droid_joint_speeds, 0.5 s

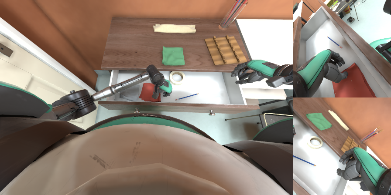R joints 5 121 -42 125 18 -1 82, 374 -393 230, 5 2 -100, 96 28 5, 22, tips 15 28 124, 21 65 125, 4 65 125, -12 66 122, -27 68 109. L joints 30 16 -62 92 43 -68 -31, 334 -63 44, -2 19 -98, -3 98 19, 26, tips 15 -26 124, 21 -68 126, 4 -67 125, -13 -68 122, -28 -70 109. Torso joints 283. Base. Head 6 66. Camera 93 6 642, 33 4 -94, 10 -100 -1

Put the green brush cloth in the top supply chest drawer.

[0.00, 0.00, 0.00, 0.00, 0.00, 0.00, 0.00, 0.76, 0.000, 0.000, 0.000, 0.000, 0.000, 0.000, 0.000, 0.000, 0.000, 0.000, 0.000, 0.000, 0.000, 0.000, 0.000, 0.09, 0.04, 0.09, 0.24, 0.08, -0.22, 0.11, 0.73, 0.000, 0.000, 0.000, 0.000, 0.000, 0.000, 0.000, 0.000, 0.000, 0.000, 0.000, 0.000, 0.000, 0.000, 0.000, 0.000, 0.000, 0.000, 0.000, 0.00, 0.00]
